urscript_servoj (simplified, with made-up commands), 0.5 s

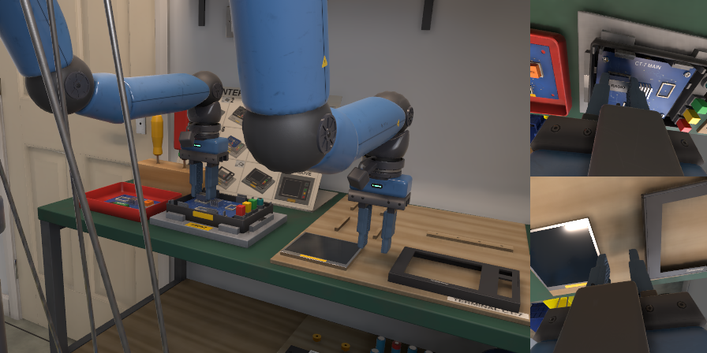R joints 6 7 88 0 -95 -6, 477 -258 48, 0 0 -100, 0 -100 0, 30. L joints -10 17 77 0 -93 10, 531 136 59, 0 0 -100, 0 -100 0, 27. Torso joints 823. Base. Camera -306 -431 357, 87 43 -25, 46 -89 4
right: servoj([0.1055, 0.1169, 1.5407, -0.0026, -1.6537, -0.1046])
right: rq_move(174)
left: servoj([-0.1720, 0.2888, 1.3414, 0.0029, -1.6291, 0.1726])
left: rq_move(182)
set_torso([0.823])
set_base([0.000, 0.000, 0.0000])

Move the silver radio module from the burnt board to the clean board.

left: servoj([-0.1729, 0.2965, 1.3077, 0.0000, -1.6084, 0.1696])
left: rq_move(254)
set_base([0.000, 0.000, -0.0001])
